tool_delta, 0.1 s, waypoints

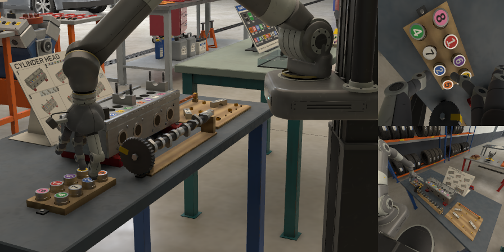R -270 539 1445, -2 100 4, -54 -5 84, 45, tips 0 -35 176, 30 122 159, 0 33 178, -30 125 157. Base. Camera 614, 0 29 96, 100 1 0

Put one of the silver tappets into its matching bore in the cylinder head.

R500500498500500499501t500500501i500504497m500501500r500500500 B500500500
